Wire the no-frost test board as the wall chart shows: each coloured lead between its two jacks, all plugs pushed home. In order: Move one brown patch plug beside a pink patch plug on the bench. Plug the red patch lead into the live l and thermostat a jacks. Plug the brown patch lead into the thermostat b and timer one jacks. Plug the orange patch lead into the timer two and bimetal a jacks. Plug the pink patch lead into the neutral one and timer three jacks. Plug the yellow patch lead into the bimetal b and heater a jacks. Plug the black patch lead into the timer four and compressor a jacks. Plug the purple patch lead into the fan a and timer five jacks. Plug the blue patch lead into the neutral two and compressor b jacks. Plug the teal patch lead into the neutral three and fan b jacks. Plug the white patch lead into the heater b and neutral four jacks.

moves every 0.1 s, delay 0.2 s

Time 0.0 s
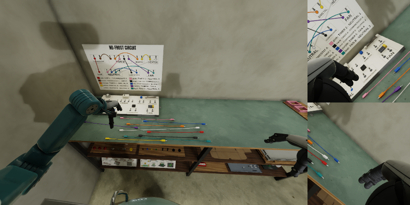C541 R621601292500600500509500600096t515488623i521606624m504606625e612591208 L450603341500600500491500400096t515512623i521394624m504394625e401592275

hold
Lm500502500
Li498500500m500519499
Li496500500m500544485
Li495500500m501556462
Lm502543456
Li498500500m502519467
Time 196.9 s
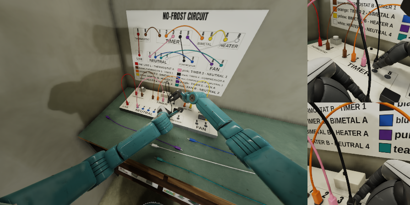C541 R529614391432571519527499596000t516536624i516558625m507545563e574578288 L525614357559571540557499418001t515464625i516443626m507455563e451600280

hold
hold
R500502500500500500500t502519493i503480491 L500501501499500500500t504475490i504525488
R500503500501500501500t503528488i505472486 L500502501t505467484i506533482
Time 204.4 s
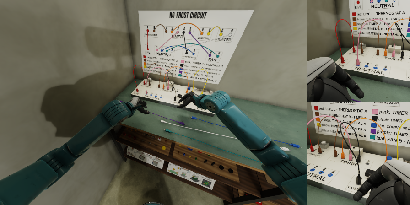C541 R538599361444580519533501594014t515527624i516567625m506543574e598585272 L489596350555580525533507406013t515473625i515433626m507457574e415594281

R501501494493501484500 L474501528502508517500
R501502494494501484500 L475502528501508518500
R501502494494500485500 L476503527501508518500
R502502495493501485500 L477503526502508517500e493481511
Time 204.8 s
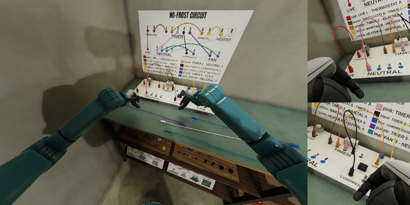C541 R540599358464592512535502594014t515527624i516567625m506543574e595580278 L477597362536591521518515403013t515473625i515433626m507457574e409586286

R501503495493501484500 L477504525502508517500
R500503495493501484500 L477504524502508517500
R500504495494501484500 L479505523502508517500
R500505496494501484500 L480505522502508517500
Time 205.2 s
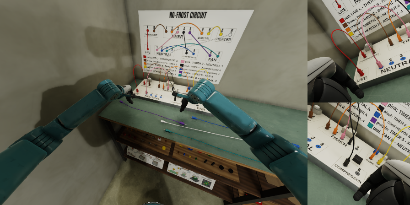C541 R541600355485599504537502593014t515527624i516567625m506543574e590576283 L466599373515597520502520402013t515473625i515433626m507457574e407578291

R500505496494501484500 L481506521501508517500
R500506496493501485500 L481506521502508517500
R500506496493501485500 L483507520502508517500
R500506497494501485500e483490510 L484508518502508517500
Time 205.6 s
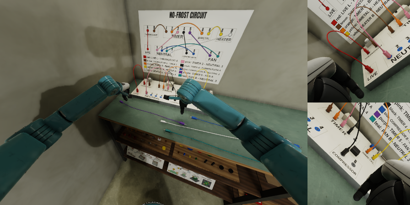C541 R542602353508600495538502592014t515527624i516567625m506543574e584573288 L456601382493597521486520403013t515473625i515433626m507457574e407573295

R500507497494501484500 L485509517502508517500
R500508497494501484500 L486509516502508517500
R499509497493501485500 L487509514501508518500
R499509498493500485500 L488509513502508518500
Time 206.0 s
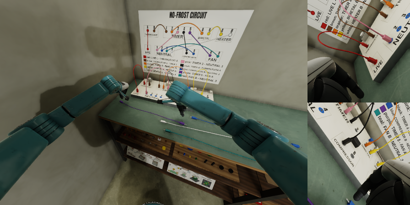C541 R543605351529595486540502592014t515527624i516567625m506543574e577569292 L449604390473593526470517406013t515473625i515433626m507457574e410570298

R500509498494500484500 L491511511502509517500
R500510498494501484500 L492512510502509517500
R499510499494501485500 L492511508502508517500
R499509499494501486500e474495502 L493511507501507516500
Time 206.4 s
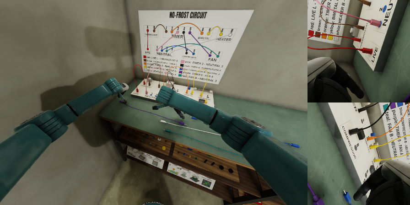C541 R543608350549584477541501591014t515527624i516567625m506543574e567568294 L443608396454583532455509411013t515473625i515433626m507457574e412569300

R499506499496500491500e483495502 L496507504501505510500
R500502500499500496500
L500501500
R500500500
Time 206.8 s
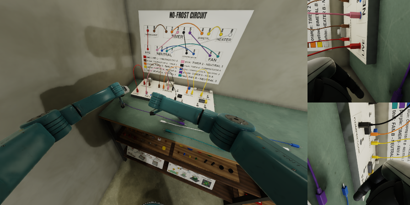C541 R544611349564571470543500590014t515527624i516567625m506543574e558566295 L440611399441571539445501416013t515473625i515433626m507457574e415569301

hold
R499507500t500502500 L500507499t500498500i500502500
R497519500t500506499i500496499m500500499e494502499 L499519498500501500500
R497527501t500502500i500499500m500500501e490505498 L499528498500502500500t500497499i500503499
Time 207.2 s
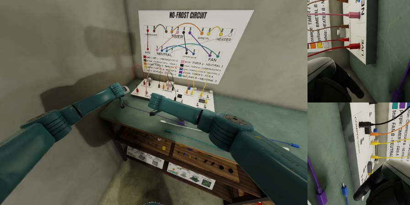C541 R544612349564570470543500590014t515527624i516567625m506543574e558566295 L440612399441571539445501416013t515473625i515433626m507457574e415569301

R498527501t500502500i500499500m500500501e490507496 L499528498500502500500i500502500
R498524500t500506499i500495499m500500499 L500523498t500499500i500501500
R499520500500499501500t499500500i500501500m500501500 L501518499500501500500
R499513500t500505499i500496499m500500499 L501514500
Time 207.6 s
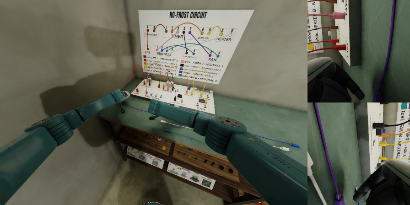C541 R543622350564570470543500590009t515530624i516565625m506543574e554568294 L439622398442570540443500418009t516470624i515436625m507457574e416573299

R500506500t500496501i500502501m500500501
Ri499500501
hold
Rt501503500i500497500 Lt501494500i501505500
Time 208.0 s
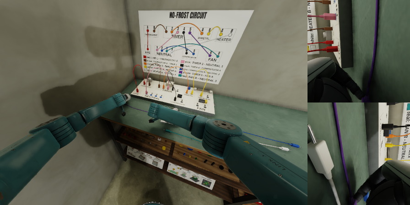C541 R543626350564571470542500591007t514532624i515564625m506543574e552570293 L440626398442570541443500418009t514471625i515436625m507457574e418575299

Ri500495500
Rt501504500 Li501506500
Rt501504500i500495500 Lt500494500i500507500
Ri501494500 Lt500495500i500507500
Rt501500500i501497499 L499502499t500498499i500505499
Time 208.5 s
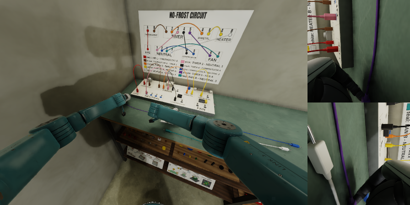C541 R543626350564571470542500591002t514535624i515561626m506543574e552570293 L440626398442570541443501418002t515465625i516439626m507457574e418575299

R501502500t501505498i501493497m500500499 Lt501494498i501508497m500500499
Rt501510496i502488495m500500497 Lt501489496i502513495m500500497
Rt502514495i503486495 Lt502485495i503516494
Rt501512496m500500497 Lm500500497
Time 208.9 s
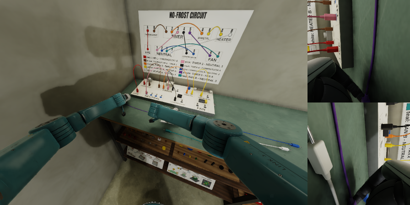C541 R543626350564571471542499591001t515536624i516559625m506544574e552570293 L440626398442570541443501418000t515464625i516441626m507457574e418575299

Rm500500497 Lt502485495i503516494m500500497
Ri502486495m500500497 Lm500500497
Rm500500497 Lm500500497
Rm500500497
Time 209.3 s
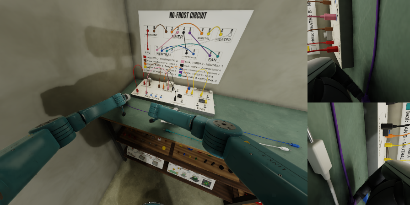C541 R543626350564571471542499591000t515537623i516559625m506544570e552570293 L440626398442570541443501418000t515463624i516442626m507457570e418575299

Lm500500497
Rm500500497
Le502505498
Rm500500497 L500502500m500500497e506512495
Le509517493
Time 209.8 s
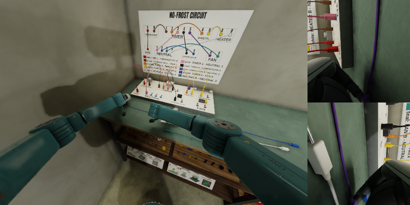C541 R543626350564571471542499591000t515537623i516559625m506544566e552570293 L440626398442570541443501418000t515463624i516442626m507456566e417575299

Le511518492
Rm500501499 Lm500499499e512518492
Le514517492
L500501500e515516492
